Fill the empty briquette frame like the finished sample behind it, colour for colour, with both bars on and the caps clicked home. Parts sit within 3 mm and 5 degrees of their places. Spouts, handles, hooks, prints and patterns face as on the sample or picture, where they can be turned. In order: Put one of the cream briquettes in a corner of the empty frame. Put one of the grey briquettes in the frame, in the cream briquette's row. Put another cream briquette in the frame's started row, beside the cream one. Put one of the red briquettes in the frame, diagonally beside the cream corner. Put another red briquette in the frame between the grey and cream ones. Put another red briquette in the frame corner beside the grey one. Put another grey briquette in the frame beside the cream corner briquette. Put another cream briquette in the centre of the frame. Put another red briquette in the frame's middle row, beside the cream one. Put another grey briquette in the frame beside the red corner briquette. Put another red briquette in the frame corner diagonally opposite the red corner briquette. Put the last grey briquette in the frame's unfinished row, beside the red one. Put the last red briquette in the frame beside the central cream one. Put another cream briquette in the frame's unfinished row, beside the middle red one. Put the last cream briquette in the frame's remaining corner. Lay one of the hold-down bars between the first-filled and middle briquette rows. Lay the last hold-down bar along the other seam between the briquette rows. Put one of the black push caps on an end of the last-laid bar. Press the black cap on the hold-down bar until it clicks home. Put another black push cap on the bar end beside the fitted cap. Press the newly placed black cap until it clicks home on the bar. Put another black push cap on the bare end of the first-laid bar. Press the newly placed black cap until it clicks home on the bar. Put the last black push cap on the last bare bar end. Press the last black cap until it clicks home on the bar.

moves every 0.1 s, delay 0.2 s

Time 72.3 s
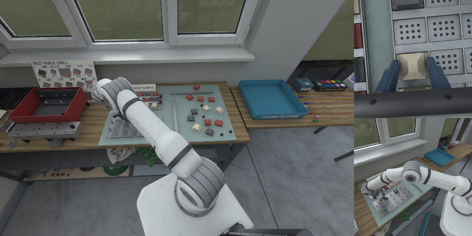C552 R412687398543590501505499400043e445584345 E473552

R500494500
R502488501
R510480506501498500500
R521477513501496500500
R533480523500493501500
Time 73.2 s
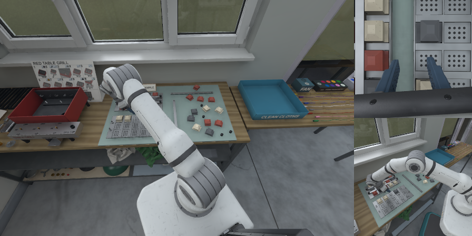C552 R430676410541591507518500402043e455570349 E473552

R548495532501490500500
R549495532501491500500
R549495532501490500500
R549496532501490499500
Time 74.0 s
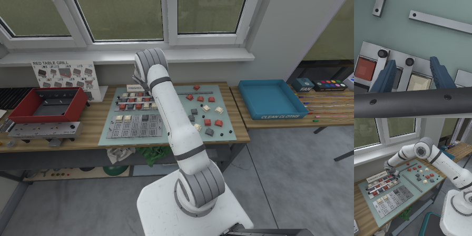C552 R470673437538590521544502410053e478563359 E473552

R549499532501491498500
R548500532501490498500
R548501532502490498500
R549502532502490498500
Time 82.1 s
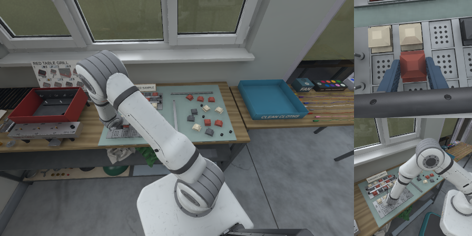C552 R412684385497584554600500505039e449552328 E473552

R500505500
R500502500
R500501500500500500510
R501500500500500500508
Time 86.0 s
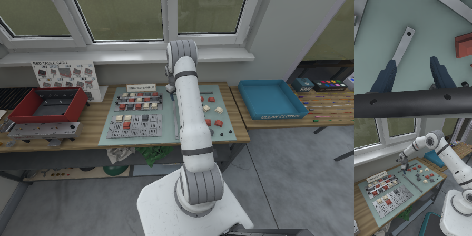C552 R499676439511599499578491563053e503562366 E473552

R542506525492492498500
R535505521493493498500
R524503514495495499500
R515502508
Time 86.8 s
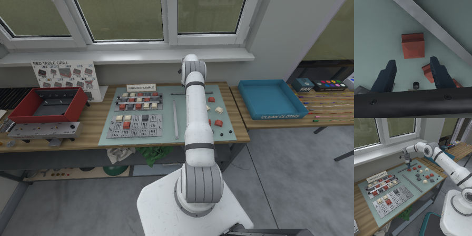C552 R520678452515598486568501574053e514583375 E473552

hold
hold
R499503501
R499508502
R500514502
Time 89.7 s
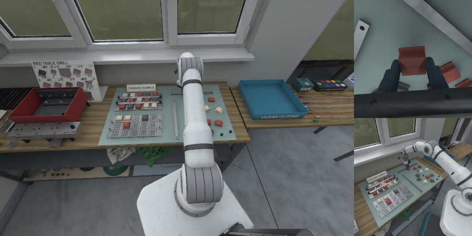C552 R510677447514598486573500568039e509577373 E473552

R450496472500512501500
R450496472500512501500
R450497472500512501500
R450497473500512501500
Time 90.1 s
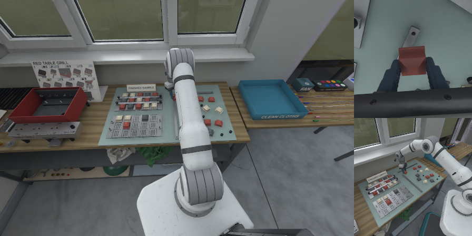C552 R487674433510598484585500553039e496565366 E473552

R450498472500512500500
R450499472500512500500
R450501472499511500500
R451502473499511501500
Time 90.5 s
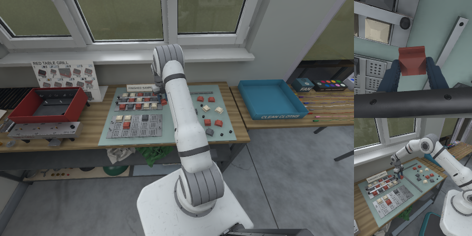C552 R466674422507598483593500537039e486561361 E473552

R451504473499512501500
R451504473500512501500
R452505473500511500500
R456506475499510500500
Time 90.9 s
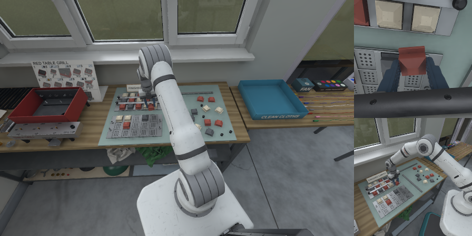C552 R446675410503598481598501521039e476560356 E473552

R463506479499509500500
R475504486499506501500
R485501491500504501500
R493500496
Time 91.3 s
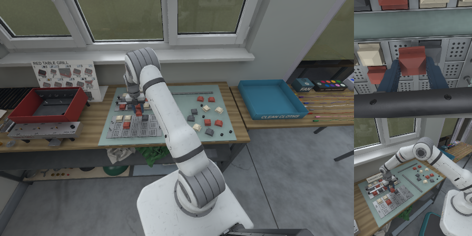C552 R430677401501598480600500509039e469561353 E473552

hold
hold
hold
hold
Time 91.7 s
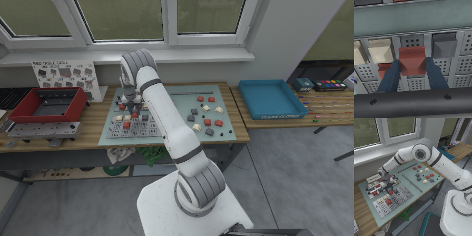C552 R426678399500598480600501505039e467561352 E473552

R500504500
R500508500
R500514500
R500517500
R500516500
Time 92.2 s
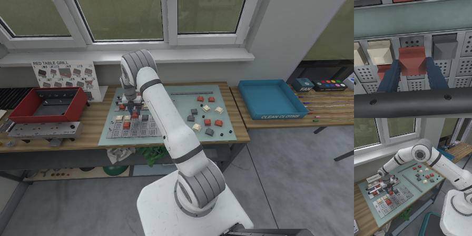C552 R426679399500598480600501505039e466563352 E473552

R500512500
R500508500
R500505500
R500502500
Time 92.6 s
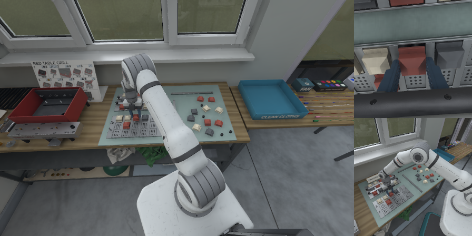C552 R426686399500598480600501505039e465567354 E473552

R501501500500500500510
R501500500500500500508
hold
hold
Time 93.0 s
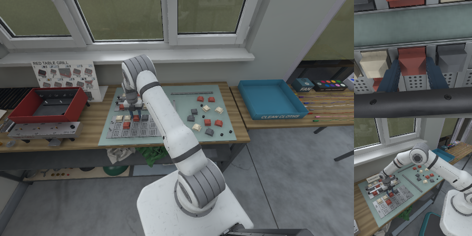C552 R426687399500598480600501505045e465568354 E473552

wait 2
R500494499
R501488499
R510481499
R522477499501500500500
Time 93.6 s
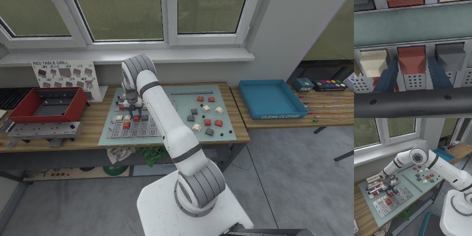C552 R426685399500598480600501505047e466566354 E473552

R538480498502500500500
R549486496502500499500
R556492495502500499500
R557495496503500500506
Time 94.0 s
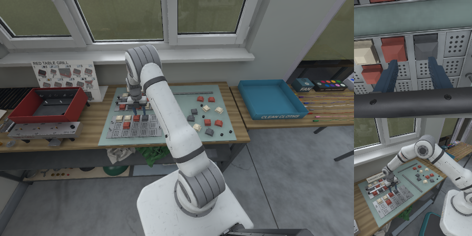C552 R440678399500598482600501505047e474555352 E473552

R557496495503501500500
R556495495503501500500
R556496496
R556496496502500499500
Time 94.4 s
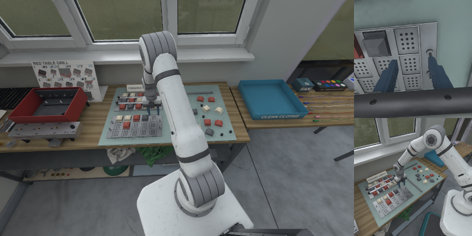C552 R463676397499599486600501504047e486546350 E473552

R557497496503500499500
R556497495503501499500
R557499495503501499500
R556500496
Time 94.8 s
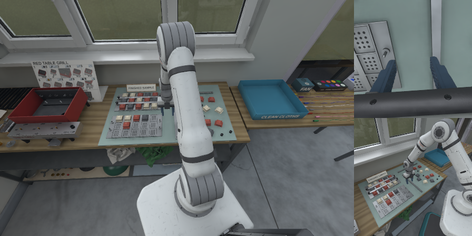C552 R487674396500599490600501504053e499541349 E473552

R556501496502500500500
R556502496503500500500
R557503495503500499500
R556504496503501499500
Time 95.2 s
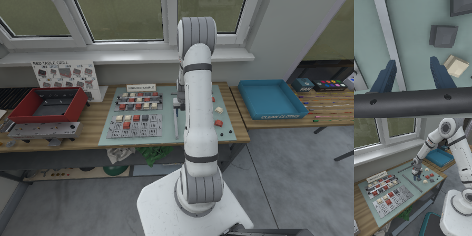C552 R510675394500600494600501503053e513538348 E473552

R556505496503501500500
R555506496503501500500
R549506496502500499500
R541506497502500499500
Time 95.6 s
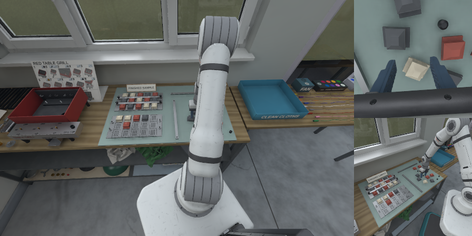C552 R531677393499600497600501503053e523538348 E473552

R529504498
R518503499
R508501500
hold
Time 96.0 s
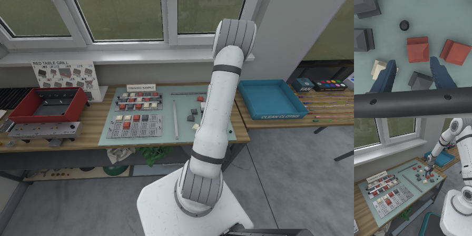C552 R546679392500600500600500502053e535540348 E473552

hold
hold
R501503501501500500500
R501508503
R501514502
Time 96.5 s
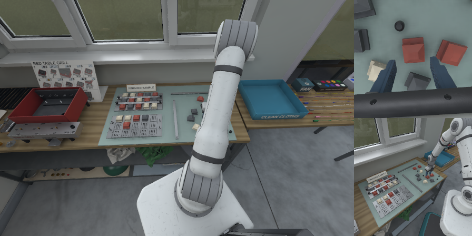C552 R547679392500600500600500502053e535540348 E473552

R501518502
R501519501
R500515500
R500510499
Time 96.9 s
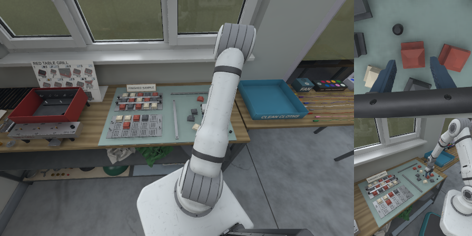C552 R548684393500600500600500502053e536544351 E473552

R500506500
hold
hold
hold
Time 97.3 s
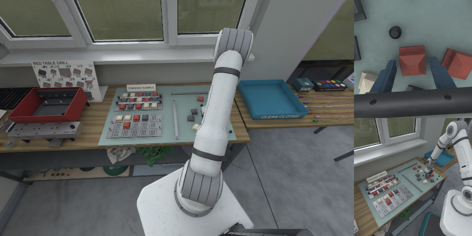C552 R548689393500600500600500502053e537547354 E473552

R500500500500500500478
hold
hold
hold
hold
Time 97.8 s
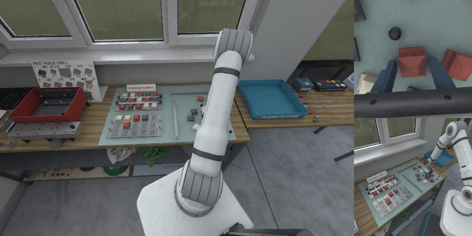C552 R548689393500600500600500502047e537547354 E473552

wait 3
R500495499
R499488500
R495478500
R487472502
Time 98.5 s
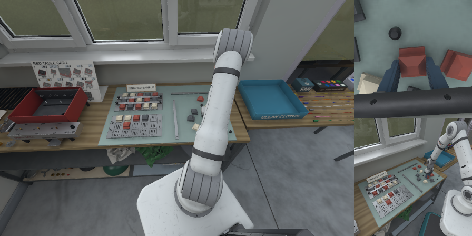C552 R548689393500600500600500502039e537547353 E473552

R471474503
R456481504
R447488505
R445493506500499500500
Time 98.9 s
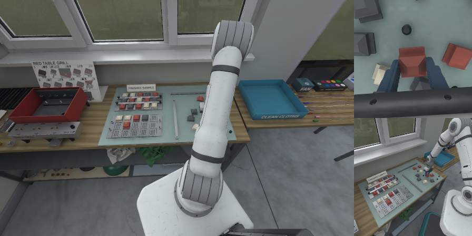C552 R542679394500600501600500502039e532540349 E473552

R445495506
R445497505
R445497505
R445498505500499501500
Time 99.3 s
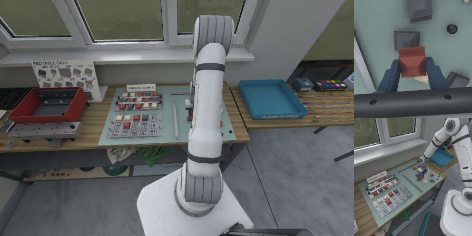C552 R517675396501600501600499503039e515537348 E473552

R445498506
R445500506
R444501506
R445503505
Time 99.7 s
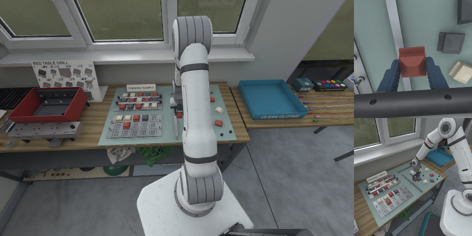C552 R494675398500600500600500504039e502539348 E473552

R445504505501499501500
R447505505
R452505505
R460505504
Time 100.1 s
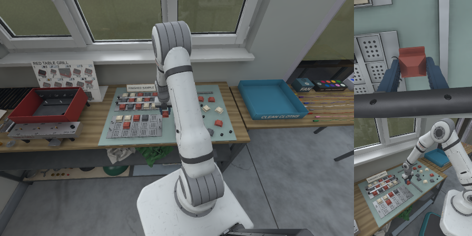C552 R471676399500600501600500505039e489543348 E473552

R472504503
R483502502500499500500
R493501501
R498500500
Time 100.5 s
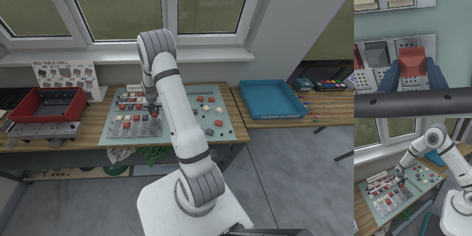C552 R457678401500600501600500505039e482546349 E473552

hold
hold
hold
R500503500
R501508501
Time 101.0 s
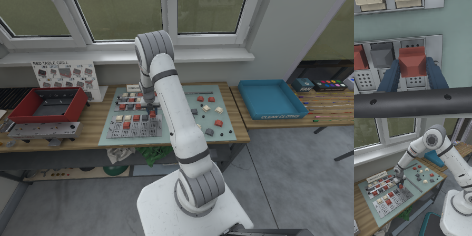C552 R455678401500600501600500506039e481547349 E473552

R501514501
R500517500
R500516499
R500513499
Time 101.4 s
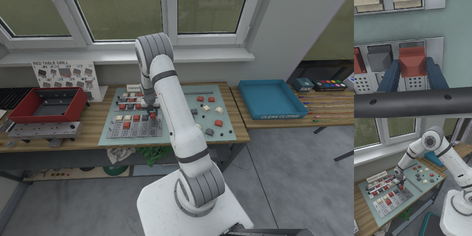C552 R455683401500600501600500506039e480550351 E473552

R500508500
R500505500
R500502500
R500501500500500500510
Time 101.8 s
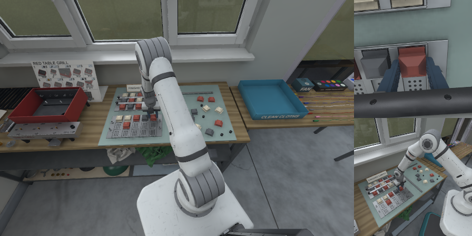C552 R455688401500600501600500506039e479553353 E473552

R500500500500500500508
hold
hold
hold
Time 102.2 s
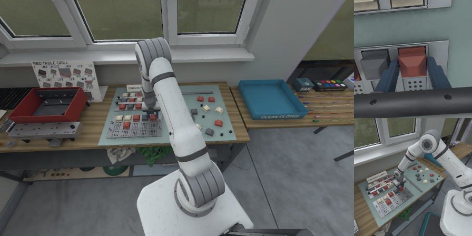C552 R455688401500600501600500506049e479553353 E473552

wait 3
R500495500
R502489500
R510481502
R520477504
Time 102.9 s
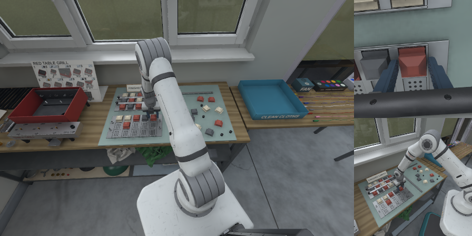C552 R455687401500600501600500506047e480552352 E473552

R535480507500499500500
R547486508
R554492509499498500500
R555494510499498500506
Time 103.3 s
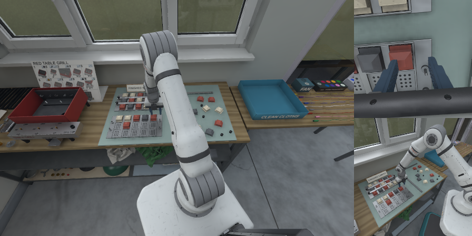C552 R466679403500600501600500507047e489546351 E473552

R554496510
R554498510500499499500
R555500510500498499500
R555501511
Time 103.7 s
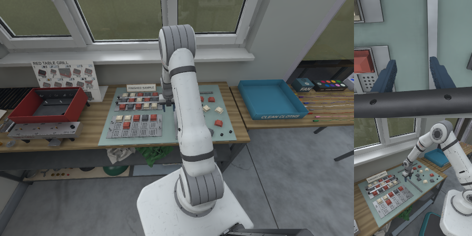C552 R488676408499600500600501509053e502544353 E473552

R555503510500498500500
R553504510
R547505509
R540504507500499499500
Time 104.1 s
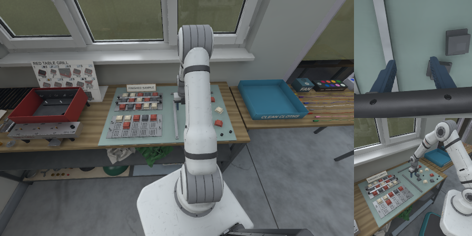C552 R511677412500600500599500512053e515546356 E473552

R528504505
R517502503
R507501501
hold
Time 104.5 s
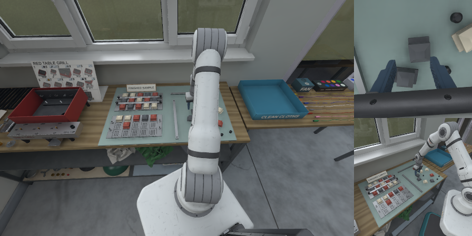C552 R525679415500600500599500513053e522548357 E473552

R500500500
hold
hold
R500503502
R501507503
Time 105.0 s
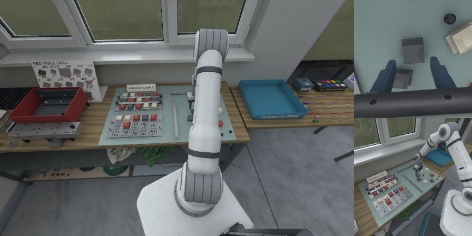C552 R526679415500600500599500513053e522548357 E473552

R501514502
R501518501
R500518500
R500515500
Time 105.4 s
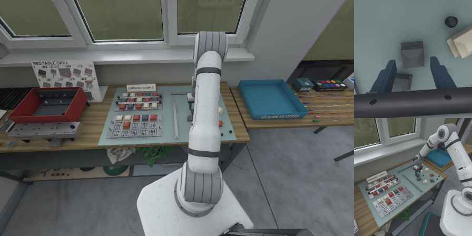C552 R527683416500600500599500513053e522551359 E473552

R500510500
R500506500
hold
hold
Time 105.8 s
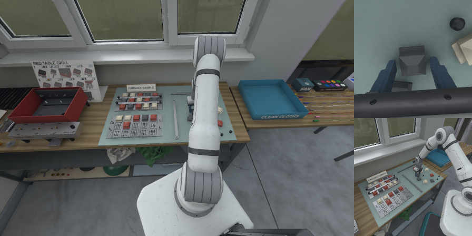C552 R527689416500600500599500513053e523555362 E473552

R500499500500500500478
hold
R500500500
hold
hold
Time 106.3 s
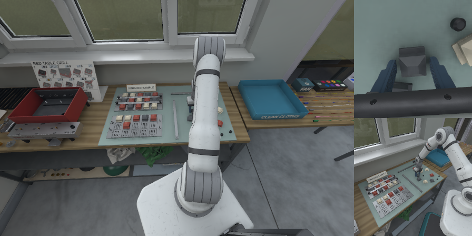C552 R527689416500600500599500513043e523555362 E473552

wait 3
R500495500
R499488499500500500490
R494477498
R486470496
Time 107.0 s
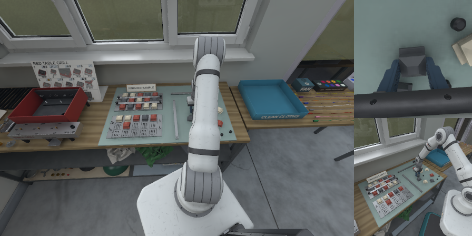C552 R527689416500600500599500513039e523555362 E473552

R469473493
R455481489
R446489487500501500500
R444493486
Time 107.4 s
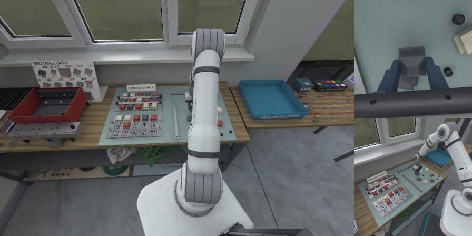C552 R518678414501600500599499513039e515546356 E473552

R444495486500501501500
R444496486500501501500
R445496487
R445496487500501500500
